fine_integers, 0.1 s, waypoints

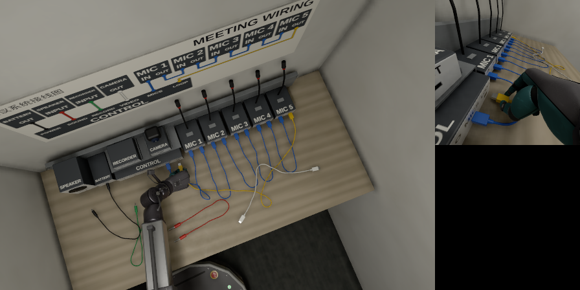R 756 -273 33, 41 -9 -91, -19 -98 1, 0, tips 16 39 121, 15 65 122, 7 32 76, -8 29 71, -16 29 62. Base. Camera 560 -367 1404, 17 -7 -98, -42 -91 0
75552,-27255,3288,30056,-2766,6588,0,1613,3883,12060,1541,6454,12245,667,3203,7578,-823,2870,7055,-1634,2917,6205,0,0,0

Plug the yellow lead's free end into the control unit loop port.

76118,-27185,3167,30122,-2601,6561,63,1922,6458,10748,2069,3614,11177,659,3199,7593,-848,2867,6840,-1561,2952,6432,-2,58,0
